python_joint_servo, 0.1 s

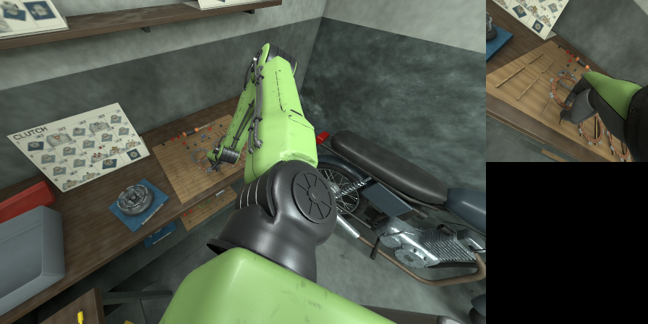R joints -62 110 118 -46 135, 380 -426 103, 1 0 -100, 88 -48 1, 3, tips 15 35 124, 16 61 125, 7 45 64, -10 42 56. Torso joints 827. Base. Head -66 52. Camera 81 -69 725, 25 -56 -79, -91 -41 0
arm.servo_j([-1.085, 1.922, 2.055, -0.797, 2.353])
arm.gripper.move(0.003)
arm.move_thumb(0.015, 0.035, 0.124)
arm.move_index(0.016, 0.061, 0.125)
arm.move_middle(0.007, 0.045, 0.064)
arm.move_ring(-0.010, 0.042, 0.056)
torso.move(0.827)
base.move(0.000, 0.000, 0.000)
head.move(-1.153, 0.909)

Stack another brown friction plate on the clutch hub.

arm.servo_j([-1.115, 1.960, 2.041, -0.789, 2.393])
arm.gripper.move(0.000)
arm.move_thumb(0.016, 0.048, 0.119)
arm.move_index(0.017, 0.048, 0.120)
torso.move(0.852)
